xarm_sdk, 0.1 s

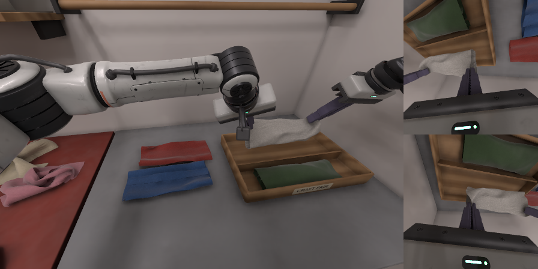R 601 -361 143, 47 24 -85, -24 96 14, 3. L 567 -143 139, 55 -34 -76, 9 93 -35, 2. Base. Camera 157 0 411, 80 0 -60, 0 -100 0
right.set_servo_cartesian([600.9, -361.1, 143.0, 170.5, 30.9, -170.7])
right.set_gripper_position(18)
left.set_servo_cartesian([567.3, -142.5, 138.6, -155.3, 33.2, -171.3])
left.set_gripper_position(15)
base.move(0.0, 0.0, 0.0)

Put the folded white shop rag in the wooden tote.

right.set_servo_cartesian([587.3, -364.7, 133.3, 171.7, 28.2, -170.6])
right.set_gripper_position(24)
left.set_servo_cartesian([556.1, -141.6, 123.5, -155.1, 34.1, -170.7])
left.set_gripper_position(21)
base.move(0.1, 0.0, 0.0)
